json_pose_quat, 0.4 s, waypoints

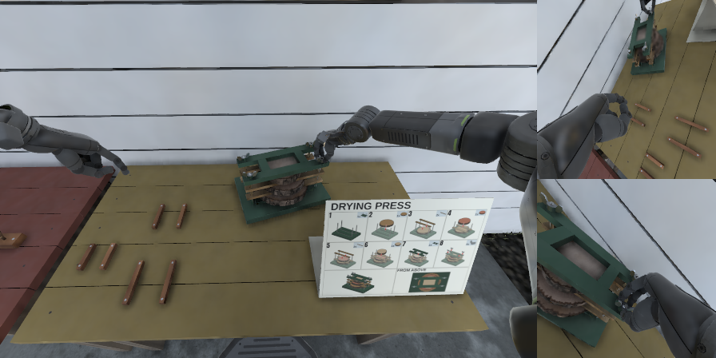R 621 -212 190, 0 -1 -100, 95 33 -1, 3, tips 11 38 123, 28 54 124, 5 57 124, -10 40 59, -21 40 53. L 400 372 337, -17 12 -98, -80 56 21, 0, tips 33 -78 94, 28 -110 121, 5 -40 64, -10 -37 59, -22 -37 55. Base. Camera 72 -2 683, 68 -3 -73, -4 -100 0
{"right": {"position": [0.621, -0.212, 0.190], "rotation": [0.001, 0.580, 0.814, -0.005], "gripper": 0.003, "thumb": [0.011, 0.038, 0.123], "index": [0.028, 0.054, 0.124], "middle": [0.005, 0.057, 0.124], "ring": [-0.010, 0.040, 0.059], "little": [-0.021, 0.040, 0.053]}, "left": {"position": [0.400, 0.372, 0.337], "rotation": [0.048, 0.461, -0.881, -0.092], "gripper": 0.000, "thumb": [0.033, -0.078, 0.094], "index": [0.028, -0.110, 0.121], "middle": [0.005, -0.040, 0.064], "ring": [-0.010, -0.037, 0.059], "little": [-0.022, -0.037, 0.055]}, "base": [0.000, 0.000, 0.000]}

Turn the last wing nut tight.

{"right": {"position": [0.621, -0.211, 0.191], "rotation": [0.002, 0.806, 0.592, -0.004], "gripper": 0.000, "thumb": [0.024, 0.073, 0.104], "index": [0.020, 0.034, 0.114], "middle": [0.005, 0.040, 0.115], "ring": [-0.010, 0.041, 0.057], "little": [-0.022, 0.042, 0.051]}, "left": {"position": [0.400, 0.371, 0.337], "thumb": [0.033, -0.078, 0.095], "index": [0.029, -0.109, 0.121], "ring": [-0.010, -0.038, 0.059]}}
